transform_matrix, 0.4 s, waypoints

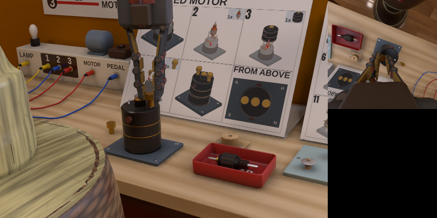R 435 14 135, -1 0 -100, -37 93 1, 18. Camera -253 -459 411, 78 51 -36, 53 -85 -5
matrix: -0.927 -0.375 -0.006 0.435 -0.375 0.927 0.004 0.014 0.004 0.006 -1.000 0.135; gripper: 0.018

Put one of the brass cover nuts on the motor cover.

matrix: -0.959 -0.284 -0.006 0.435 -0.284 0.959 0.004 0.014 0.005 0.005 -1.000 0.134; gripper: 0.033
